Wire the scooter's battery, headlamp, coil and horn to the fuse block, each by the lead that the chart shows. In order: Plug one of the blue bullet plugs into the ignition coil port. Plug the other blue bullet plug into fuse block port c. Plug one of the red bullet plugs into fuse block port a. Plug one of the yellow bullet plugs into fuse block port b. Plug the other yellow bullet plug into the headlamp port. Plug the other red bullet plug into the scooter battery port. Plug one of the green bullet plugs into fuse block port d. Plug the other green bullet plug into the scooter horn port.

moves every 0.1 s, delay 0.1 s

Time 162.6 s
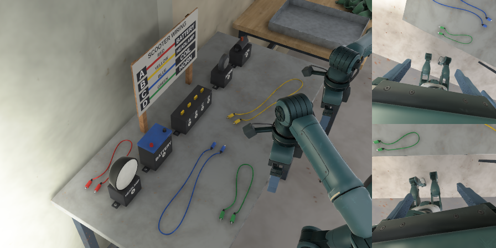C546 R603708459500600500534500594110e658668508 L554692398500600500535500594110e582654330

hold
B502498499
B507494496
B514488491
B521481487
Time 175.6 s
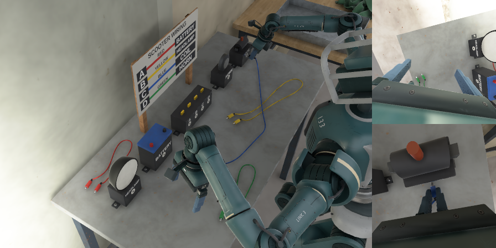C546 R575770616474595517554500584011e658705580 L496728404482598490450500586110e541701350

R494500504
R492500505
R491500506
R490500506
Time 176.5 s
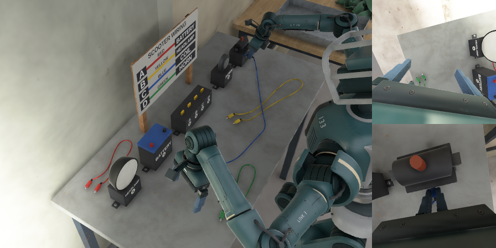C546 R574769617476596516554500584011e654705580 L496728404482598490450500586110e541701350

R500500500
R500500499
hold
hold
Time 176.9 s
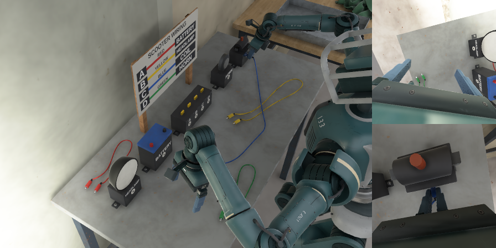C546 R574770617474595517554499584011e656705580 L496728404482598490449500586110e541701350

R500500499500500500514 L502503507500499500460
R500499498 L504506515500497500460
R504493496 L504506517500491500460
R509485493 L504505516500484500460
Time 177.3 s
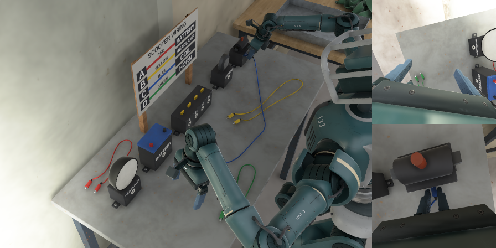C546 R574769617474595517554499584025e657705580 L497730408483598489446500584097e540698352

R514475484499501499500 L504505515500481501460
R518468475499503498540e523491496 L504506515500481501460
R519466468499504498540e524491495 L504506515500482500460
R518468464498504498540 L503505515500482500460
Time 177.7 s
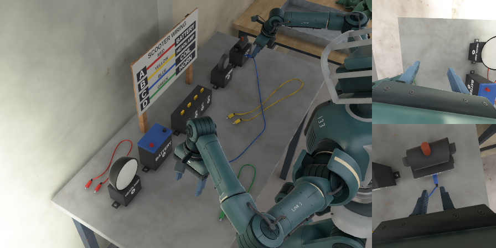C546 R580757608476595517557499582039e667702578 L499732415486598484425500566061e536693358

R516472463498504498540 L503505515500481500500e494485515
R514473461498504498536 L504506515499481500500e494486515
R514473460498504497500 L504505514499481500500
R514474459498504497500 L504506515500481500500
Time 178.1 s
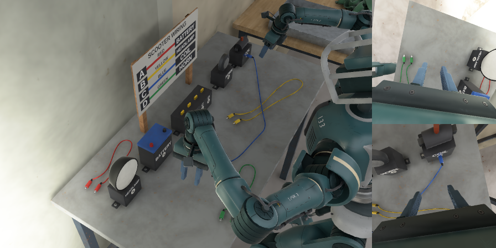C546 R587744591479596517562500579075e672700577 L501735422491597479409501541025e533687365

R513474459498504498500 L504506515500482501500
R513475458498504498500 L504505515500482501500
R512476461498503498500 L503505515500481500500
R511478465498503498500 L504506515500481500500
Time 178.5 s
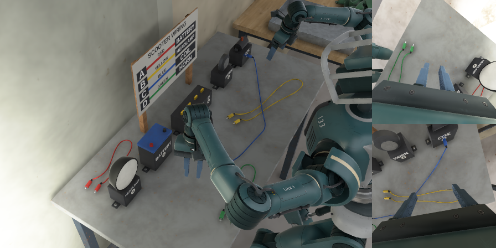C546 R592733573483597516566499575088e673697576 L502737428497597477401500513025e530684372

R508485475 L504506515499482500500e496491516
R505491484499501499500 L504505516499481500500
R502496493 L503505516500481500500
R501499498 L504506515500482500500
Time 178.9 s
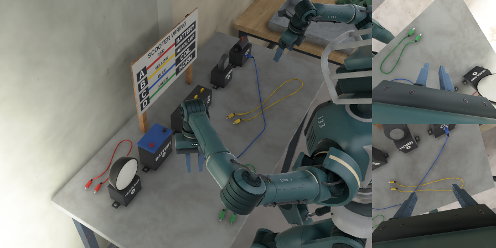C546 R595727564484598515568499573088e673694575 L504740435504597476401500484025e528681379

L504506515500482500500
L504505515500481500500
L504505515500481500500
L503506515500482500500
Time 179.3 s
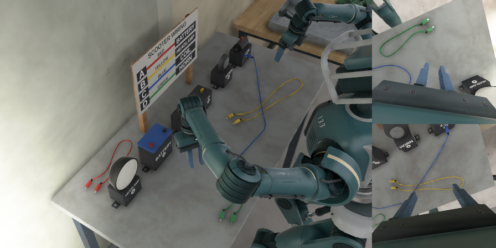C546 R595727563485598515568500573088e673694575 L506742442511597478410500456025e526681385

L503506515500481499500e494504511
L504506515499481499500e494506510
L504505515499482500500
L504505515500482500500
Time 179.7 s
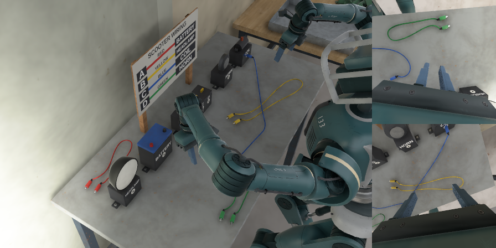C546 R595727563485598515568500573088e673695575 L508745449518597481426500432025e524682390

L504505515500481500500
L504506515500481499500e496504507
L504506515500482500500e494509505
L504506515500481500500
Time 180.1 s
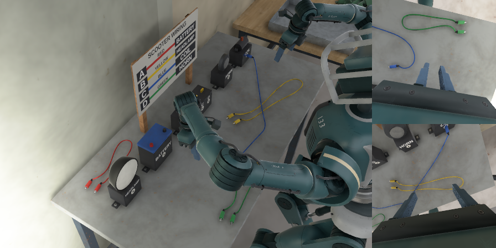C546 R595727563485598515568500573088e673694575 L510747456523596487449500414025e522684393

L503506515500481499500
L503505515500481499500
L504505515500481500500
L504506515500481500500
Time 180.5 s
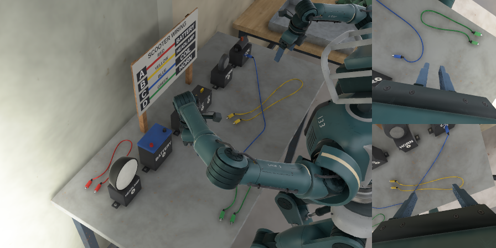C546 R595727563485598515568500573088e673694575 L511749462527596494476500403025e522685396

L504506515500482500500
L504506515500482499500
L504505515500481499500
L503505515500481500500
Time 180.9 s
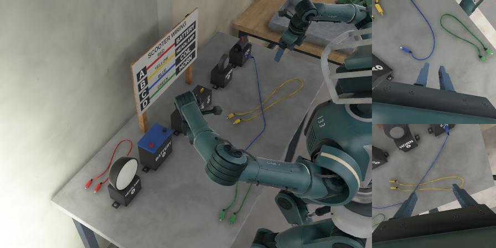C546 R595727563485598515568500573088e673694575 L513752469528596501505500400025e521685399

L504505516500481500500e498504503
L504506515501482499500
L503506514501482499500
L504506515500481500500
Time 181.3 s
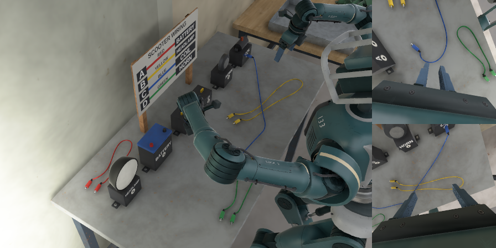C546 R595727563485598515568500573088e673694575 L515755476527596510533500406025e521686400

L504506515500481500500
L503507515500481500500
L503507514501481500500
L504508514501481499500
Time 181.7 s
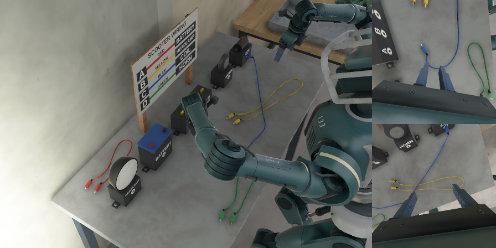C546 R595727563485598515568500573088e673694575 L517758482524596517559500419025e521685403

L504509513500482499500e498504504
L503509513500482500500e498505504
Re501497499 L503510513501481500500
L503510512501481500500
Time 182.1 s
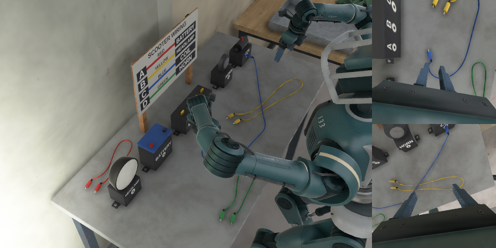C546 R595727563485598515568500573088e673694575 L518762488518595524580500440025e521686405

L502511510500482500500
L502513509500482500500
L502513508501483500500
L501512505501485500500
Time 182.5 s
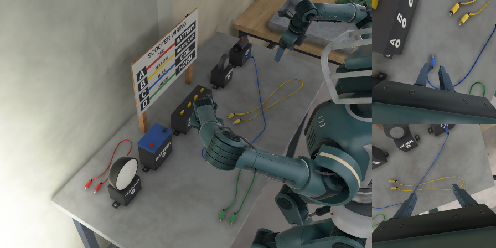C546 R595727563485598515568500573088e673694575 L519767493511595529593500464025e522683410

L501512503500490500500
L501512502500496500500
hold
L500502500
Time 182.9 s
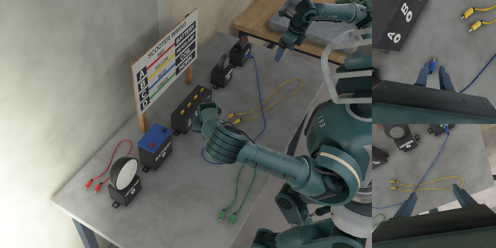C546 R595727563485598515568500573088e673694575 L520772494508595530597500476025e522683413

L500500500500500500500
hold
L500501500
L499502500
L499504500
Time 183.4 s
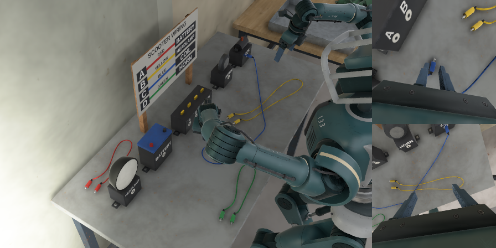C546 R595727563485598515568500573088e673694575 L520773494508595530597500476025e522683413

L499505500
L499505500
L499505500
L500505500
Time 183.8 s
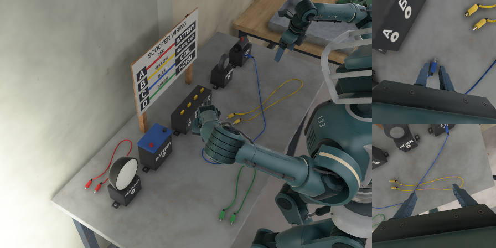C546 R595727563485598515568500573088e673694575 L519775494508595530597500476025e521685413

L500504500
L500504500
L500505500
L500505500
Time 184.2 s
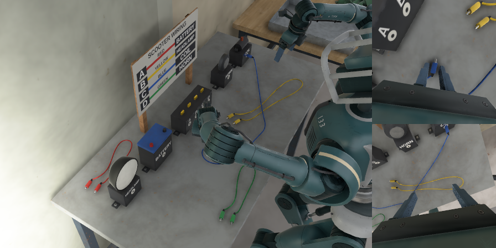C546 R595727563485598515568500573088e673694575 L519777494508595530597500476025e521685414

L500505500
L500505500
L500500500
hold
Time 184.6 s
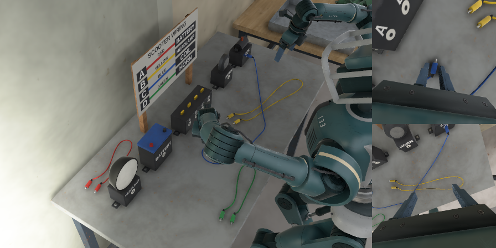C546 R595727563485598515568500573088e673694575 L519777494507595530597500476025e521686414

hold
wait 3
L500500500500500500475
hold
hold
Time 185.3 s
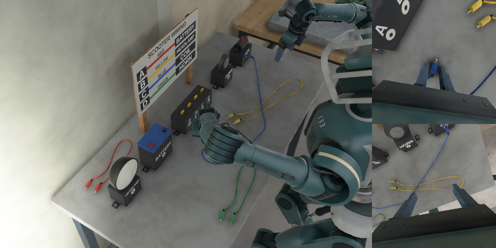C546 R595727563485598515568500573088e673694575 L519777494507595530597500476018e521686414

hold
hold
hold
L500498500
L500491500500501500500
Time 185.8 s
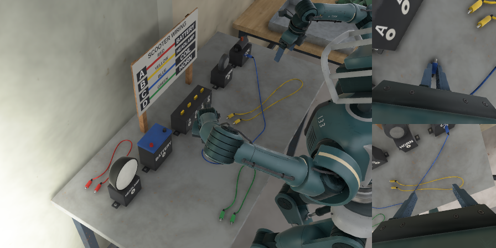C546 R595727563485598515568500573088e673694575 L519777494508595530597500476011e521685414

L500486501500504500500
L501489501500511500500
L501493501500517500500
L500495501500519500500
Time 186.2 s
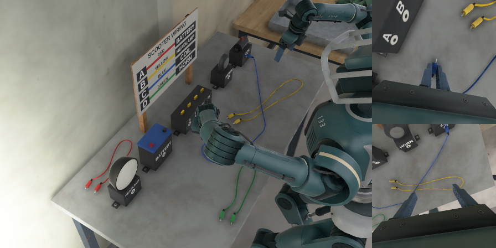C546 R595727563485598515568500573088e673694575 L520773495511595529594500465011e520687412

L500495502500519500500
L501495502500519500500
L501495501500519500500
L501495502500519500500
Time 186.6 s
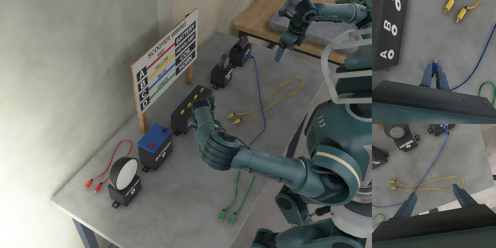C546 R595727563485598515568500573088e673694575 L520770495519595525579500439011e519691413

L501496502500519500500
L501496502500519500500
L501496503500519500500
L502495503500519500500
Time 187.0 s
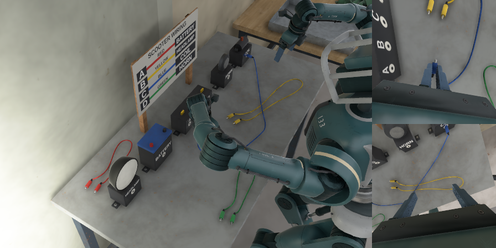C546 R595727563485598515568500573088e673694575 L520768496525595518558500419011e518694416

L502495503500519500500
L501496503500519500500
L501497504500519500500
L502497504500519500500
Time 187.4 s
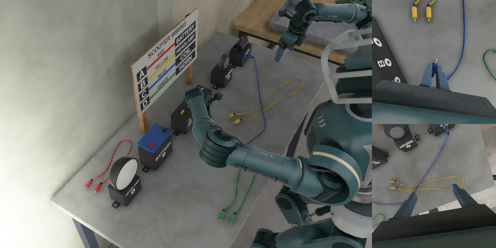C546 R595727563485598515568500573088e673694575 L521766497530595510531500405011e518696421

L502497504500519500500
L502497504500519500500
L502497504500519500500
L502497504500519501500
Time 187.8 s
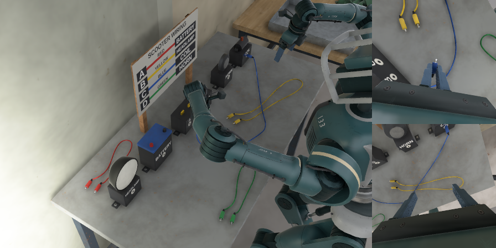C546 R595727563485598515568500573088e673694575 L522765499531595501502500400011e519698428

L502498505500519501500
L502499505500519500500
L502499505500519500500
L502499504500519500500
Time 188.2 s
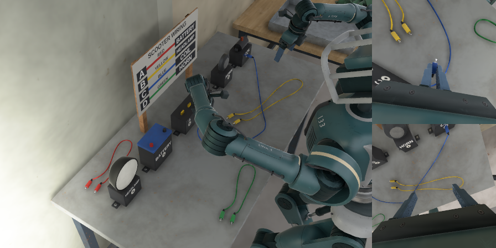C546 R595727563485598515568500573088e673694575 L523764501530595492473500404011e521699434

L503499504500519500500
L502499505500518500500
L502499505500519500500
L502499505500519500500
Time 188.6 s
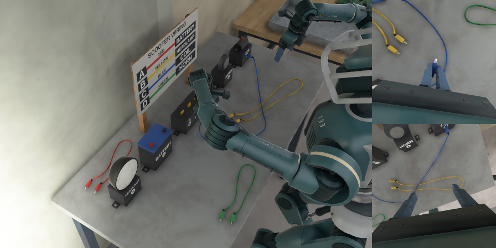C546 R595727563485598515568500573088e673694575 L524763503526595483446500416011e524700440

L502499505500519500500
L503500505500519500500
L502501505500519500500
L502500505500519500500
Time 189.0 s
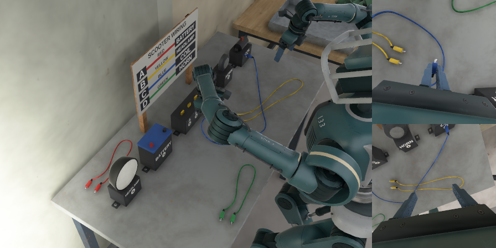C546 R595727563485598515568500573088e673694575 L525763505520595476424500435011e527701446

L502500505500518500500e507498511
L503500505500519500500e507497510
L502500504500519501500e506497509
L502501505500519500500
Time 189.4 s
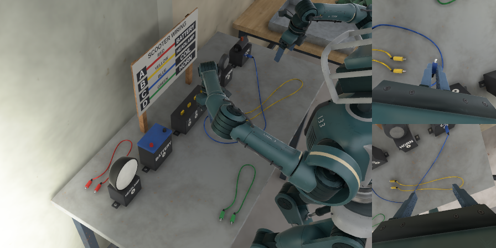C546 R595727563485598515568500573088e673694575 L526763508512595471408500460011e530700450

L502501505500519500500
L502501505500519500500
L502500505500519500500
L502501505500519500500
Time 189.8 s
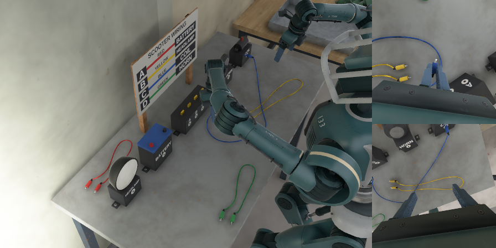C546 R595727563485598515568500573088e673694575 L527764510503595469401500489011e532700453

L502501505500519500500
L502501505500518500500
L502501505500519500500
L502500505500519500500
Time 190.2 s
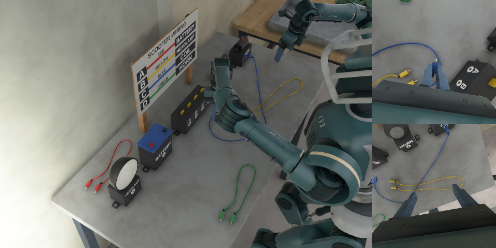C546 R595727563485598515568500573088e673694575 L528764512494595469402500518011e533700455

L501500505500519500500
L501501505500519500500
L501501505500519500500
L501501505500519500500
